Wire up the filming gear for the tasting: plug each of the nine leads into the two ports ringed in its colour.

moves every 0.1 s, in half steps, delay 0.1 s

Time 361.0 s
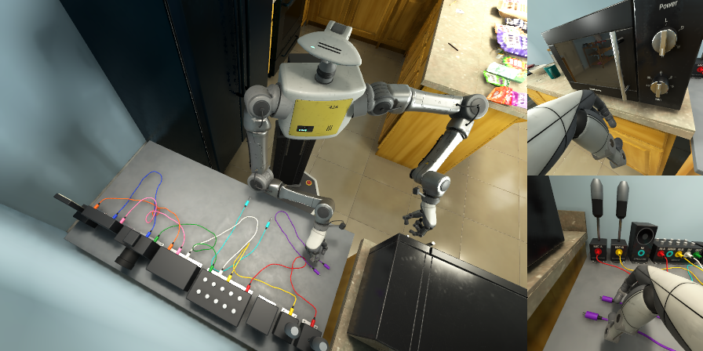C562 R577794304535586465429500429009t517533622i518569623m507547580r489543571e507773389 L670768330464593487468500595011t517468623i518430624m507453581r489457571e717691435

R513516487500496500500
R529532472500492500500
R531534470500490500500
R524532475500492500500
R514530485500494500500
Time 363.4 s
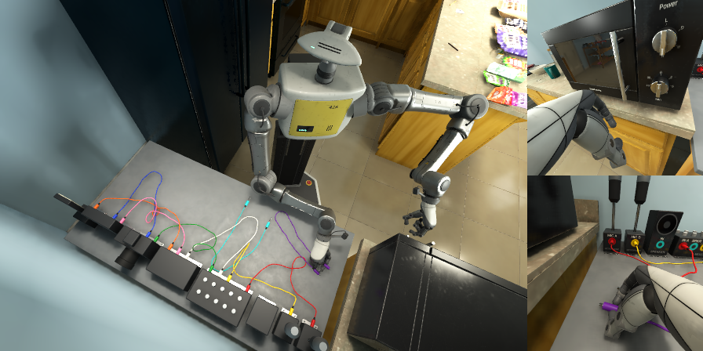C562 R584808296538586467435500424001t518538622i519563623m507547580r489543571e511771385 L670769330464593487468500595011t517468623i518430624m507453581r489457571e718691435

Rt505537477i508467473m500500497r500500497
Rt505538476i508466473m500500497r500500497
Rt505537476m500500497r500500497
R500494502t505537476i508465472m500500497r500500497
R497478503t505537477m500500497r500501497
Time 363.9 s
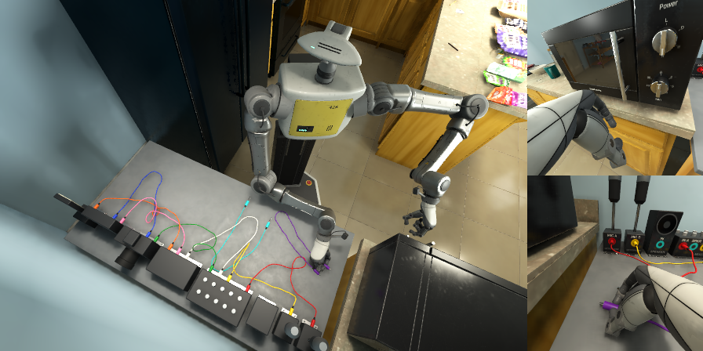C562 R584808296538586467435500424000t518541622i519563622m507547574r489543566e511771385 L670769330464593488468500595011t517468623i518430624m507453581r489457571e718691435

R493460503t505536477m500500497r500501497
R479446503500504500500t505536476m500500497r500501497
R460436505500508500500t505536476m500500497r500501498
R430440509500516500500t505536476m500501498r500501498e470502504
R404448509500522500500t505536476m500501498r500502499e461506510
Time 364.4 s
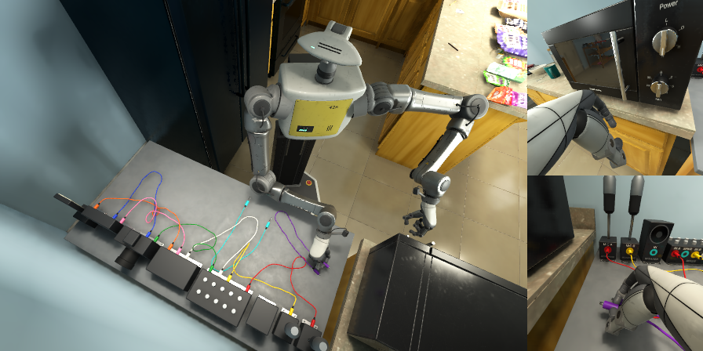C562 R580797297537586466433500426000t518541622i519563623m507547570r489545562e509771385 L670769330464593488468500595011t517468623i518430624m507453581r489457571e718691435

R391456511502526500500t505536476m500501499e460508516
R389464512502530498500t505536476m500501499e463510518
R384472513500532498500t505536476e463508520
R382482513500532500500t505536476e462508522
R382488513502534500500t505536476e466506523
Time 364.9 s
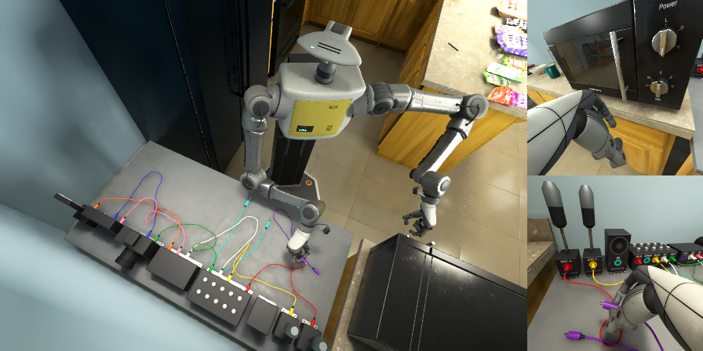C562 R551786299529586459417502445000t518541622i519563623m507549567r489547561e497773391 L670769330464593488468500595011t517468623i518430624m507453581r489457571e717691435

R382494513502536500500t505536476e469506522
R382498513500536500500t505536476e468504524
R380500512500536500500t505536476e469504522
R383500511500536500500t505536476e471502518
R380502512502536500500t505536476e472500516
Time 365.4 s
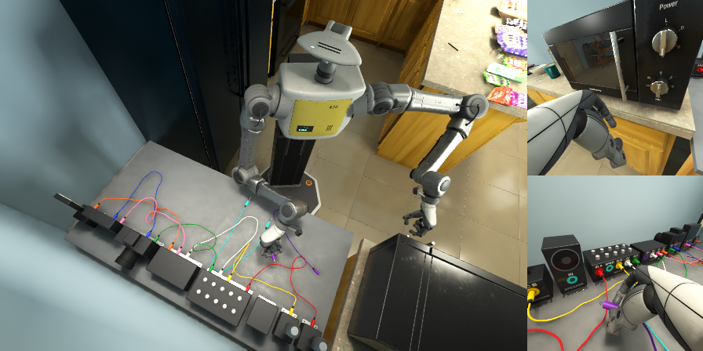C562 R519784303516586452404504474000t518541622i519563623m507549567r489547561e488775398 L670769330464593487468500595011t517468623i518430624m507453581r489457571e717691435

R382500513500536500500t504536476e476498515
R383500511500536500500t504536476e505508522
R381504510500536500500t504536476e530512523
R382510513500536500500t504536476e513508515
R382516513500534500500t504536476e486500507
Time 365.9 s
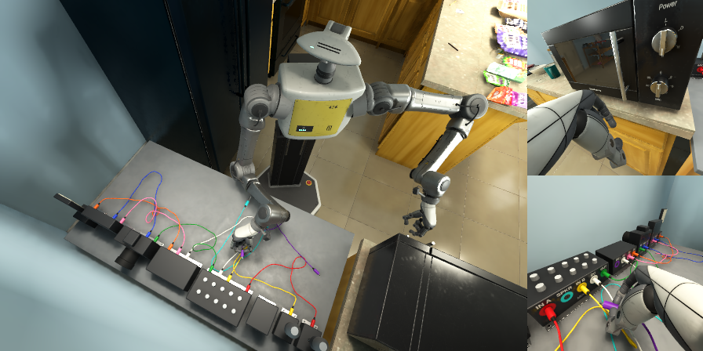C562 R483785306500586450401505510000t518541622i519563623m507549567r489547561e486777405 L670769330464593487468500595011t517468623i518430624m507453581r489457571e717691435

R382522513500532500500t504536476e474496505
R383524511500530502500t504536476e469492501
R388526508500528502500t504536476e470492497
R400530498500522500500t504536476e474492490
R419532488500518500500t505537476i509463471e479490483
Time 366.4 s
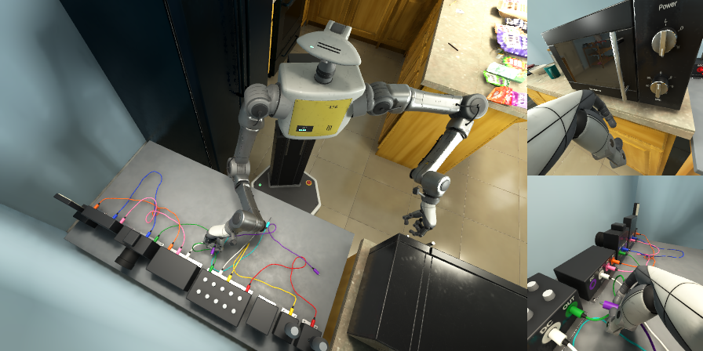C562 R455790309487587452406505535000t518541622i519563623m507549567r489547561e479776406 L670768330464593487468500595011t517468623i518430624m507453581r489457571e717691435

R444532477500512500500t505537476
R463530471t505537476
R482518482t505537476
Rt505536476
Rt505536476
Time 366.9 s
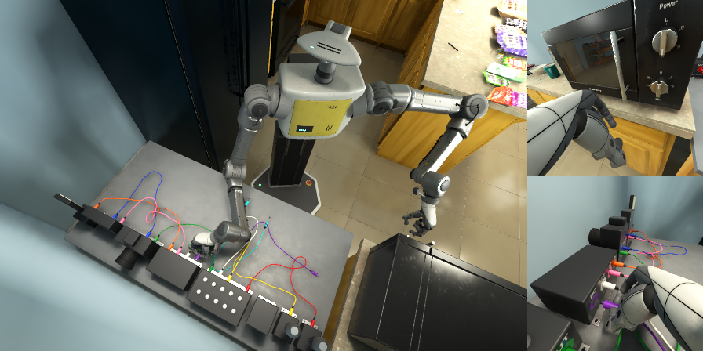C562 R441798304483587453410505543000t518542622i519564623m507549567r489547561e476773401 L670769330464593488468500595011t517468623i518430624m507453581r489457571e718691435

Rt505536476
Rt505536476
Rt505536476
R498502500t505536476
R498502500t505536476
Rt505536476
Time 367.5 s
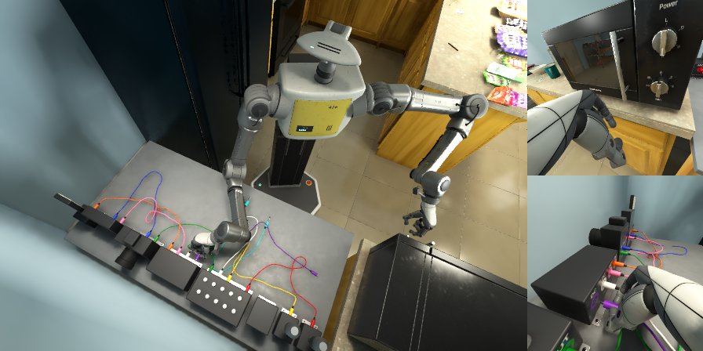C562 R441798304483587453410505543000t518542622i519564623m507549567r489547561e476773401 L670769330464593488468500595011t517468623i518430624m507453581r489457571e717691435

Rt505536476
Rt505536476
Rt505536476
R498498500t505536476
R497494495502498498500t505536476
R495492493505496497500t505536476
R495494495t505536475
R495496495t505536475
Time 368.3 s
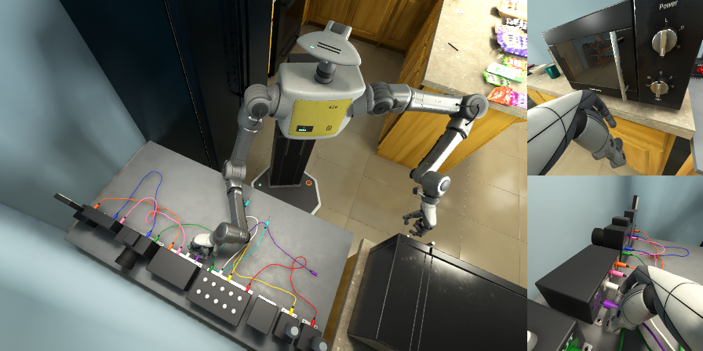C562 R441797302485588455409506541000t518543622i519564623m507549567r489547561e475773399 L670769330464593488468500595011t517468623i518430624m507453581r489457571e717691435

R495498495t505536475
R495498495t505536476
R493500492t505536476
R494500490t505536476
Rt505536476
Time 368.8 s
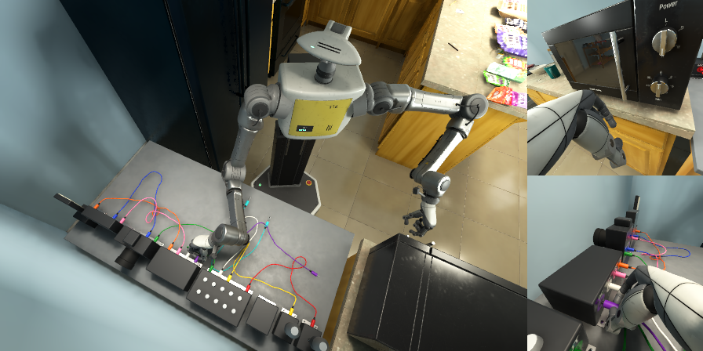C562 R440797301485588455409506541000t518543622i519564623m507549567r489547561e475772398 L670768330464593487468500595011t517468623i518430624m507453581r489457571e718691435

Rt505536476
Rt505536476
Rt505536476
R495500495t505536476
R490500488t505536476
R489498483t505536476
R488498481t505536476
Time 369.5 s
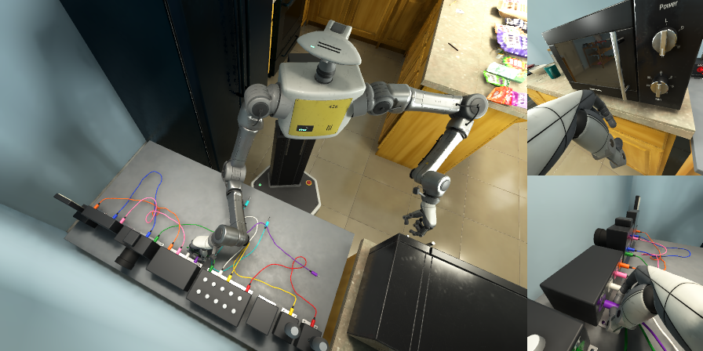C562 R440797300485588455409505542000t518543622i519565622m507549567r489547561e475772397 L670768330464593487468500595011t517468623i518430624m507453581r489457571e718691435

R489500485t505536476
R490500488t505536476
Rt505536476
Rt505536476
Rt505536476
R492500490t505536476
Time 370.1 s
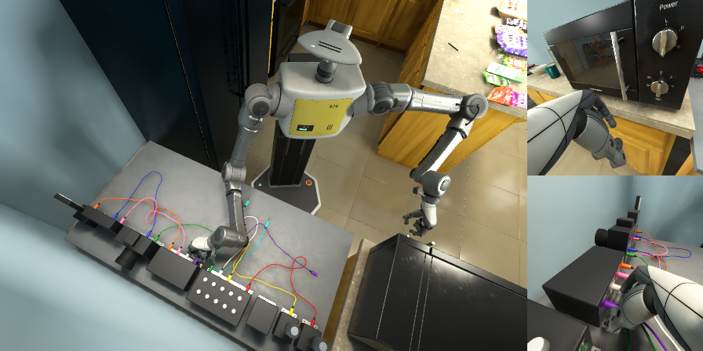C562 R439797299485588455409505542000t518543622i519565622m507549567r489547561e475771396 L670768330464593487468500595011t517468623i518430624m507453581r489457571e718691435

R495500497t505536476
R498500502t505536476
R499500504t505536476
R499500506t505536476
R499500506t505536476
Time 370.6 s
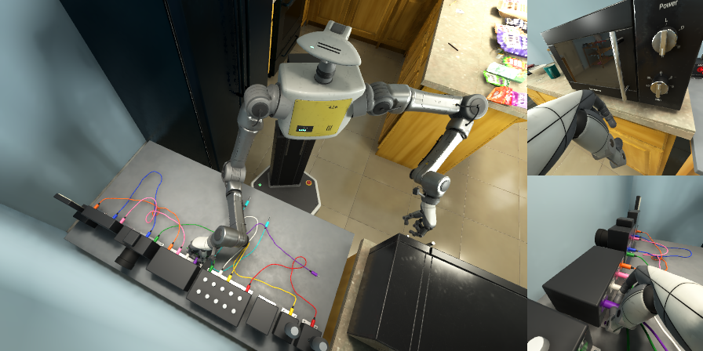C562 R439797299485588455409506541000t518543622i519565622m507549567r489547561e475772397 L670769330464593488468500595011t517468623i518430624m507453581r489457571e717691435

Rt505536476
Rt505535476
Rt505535476
Rt505535476
Rt505535476
Rt505535475i509463472
Rt504530481i508466477m500500502r500500501
R499500504498500502500t501513492i504482491m500499506r500498505
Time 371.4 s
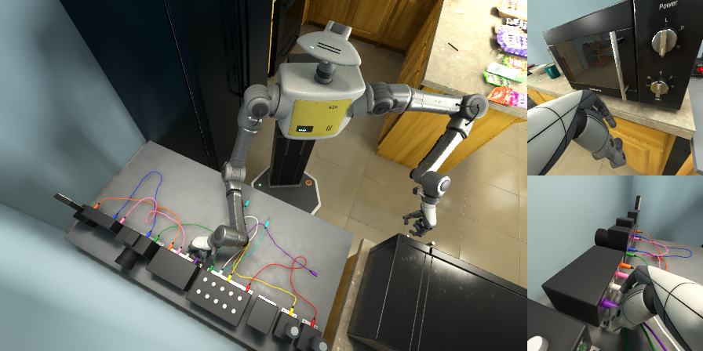C562 R439797299485588455409506541000t518543622i519565622m507549567r489547561e475772397 L670769330464593488468500595011t517468623i518430624m507453581r489457571e718691435

Rt499494499i500499500m500497509r500497508
Rt498489501i497505501m500499508r500499507
Rt498488501i492506500m500501509r500499506
Ri495506500m500501506
Rt500498500i497503500m499501505
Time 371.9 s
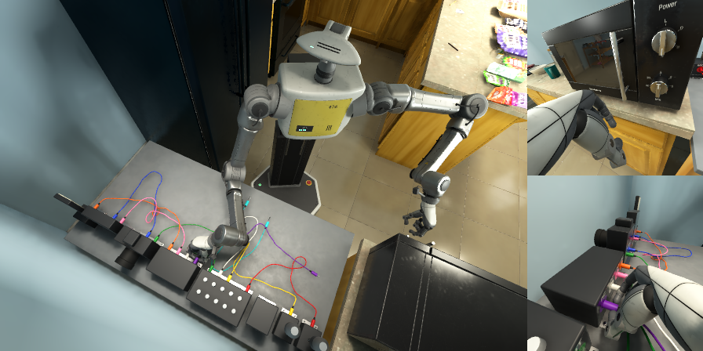C562 R439797300484587454409505541010t517532622i518570624m507547579r489544570e475772397 L670769330464593488468500595011t517468623i518430624m507453581r489457571e718691435

R497498503
R508476510i498500500m499501502e496498499
R522448519500498498500t500501500i498499500e498500500
R553444518500490498500i498497500e509504504
R587454513500478500500i499497499e521508509
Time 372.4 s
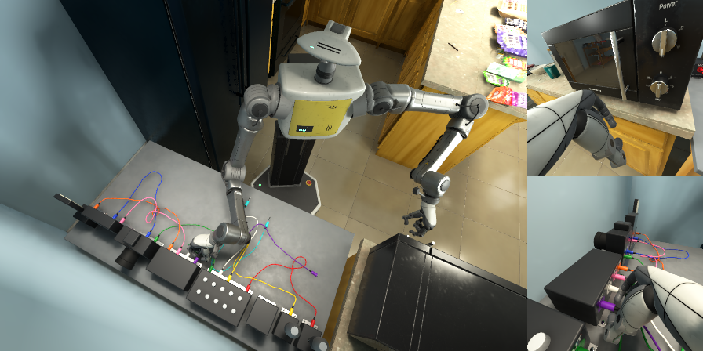C562 R442792301485587454409506541012t517532622i517573624m507547582r489543571e475772398 L670769330464593488468500595011t517468623i518430624m507453581r489457571e718691435

R605468505502468502500i499496499m500501500e526510510
R613482499502464502500i499496499e526510510
R614490495500462502500i500498500m500500498e523510509
R614494495498458502500i500499500e521508509
R612498494498456500500e517506508
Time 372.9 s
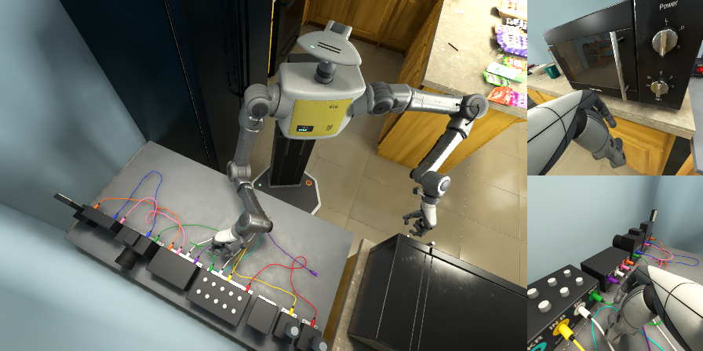C562 R474784301498587451401503509010t517532622i518569624m507548581r489543571e482775402 L670769330464593488468500595011t517468623i518430624m507453581r489457571e717691435

R612500492500456500500e514504503
R612500492500454500500e513502499
R615500491498452500500e511500496
R615500491498452500500e510500492
R612500492498454500500e511498488
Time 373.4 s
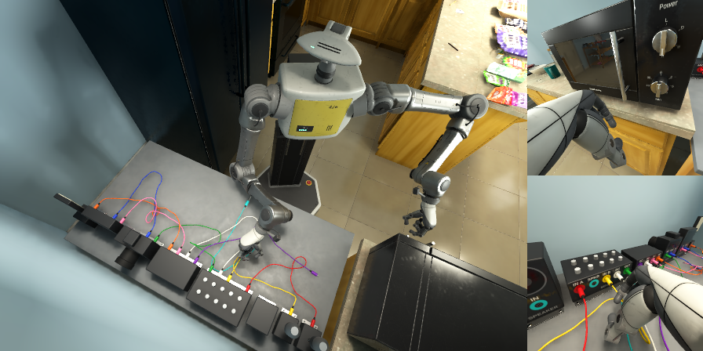C562 R506784298517587454405501468010t517532622i518569624m507547580r489543571e486776401 L670769330464593488468500595011t517468623i518430624m507453581r489457571e717691435

R612504492498454500500e512496484
R613510490498454500500e513496480
R613520490498456500500e515496479
R610526492498460498500e517496477
R600528494498466498500e519496480
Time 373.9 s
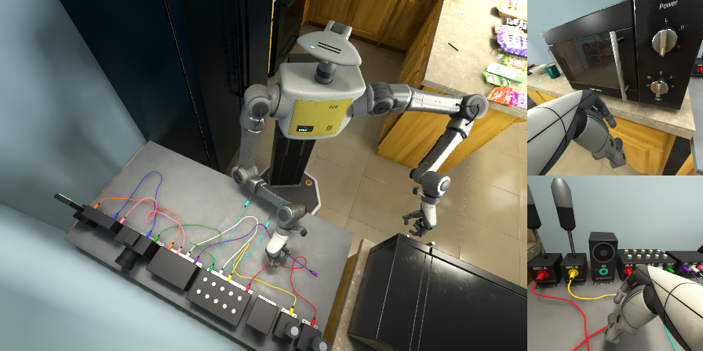C562 R535787296532587463424500435010t517532622i518569624m507547580r489543571e489775397 L670769330464593488468500595011t517468623i518430624m507453581r489457571e718691435

R588528493498470498500e514492474
R573524494498476498500e500484465
R556520496498484498500e497486467
R533512499498490498500
hold
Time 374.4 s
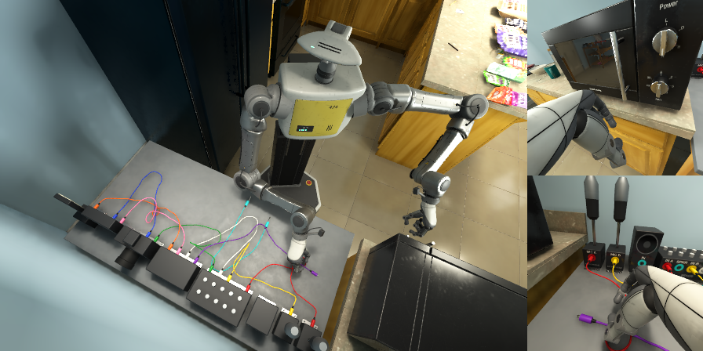C562 R559794294540587471442499418010t517532622i518569624m507547580r489543571e491772390 L670769330464593488468500595011t517468623i518430624m507453581r489457571e718691435

hold
R498498502500500500500
hold
hold
hold
